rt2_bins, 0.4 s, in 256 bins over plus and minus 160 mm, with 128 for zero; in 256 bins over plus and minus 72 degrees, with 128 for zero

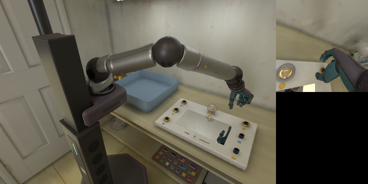R 511 -537 124, 0 -1 -100, 88 -47 0, 46, tips 15 16 124, 23 77 125, 6 77 126, -10 41 64, -22 40 57. Base. Camera -309 -584 606, 64 59 -49, 65 -76 -5

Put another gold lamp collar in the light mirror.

0 134 205 130 128 128 148 132 128 128 128 128 128 128 128 128 128 128 128 129 128 128 128 128 128 128
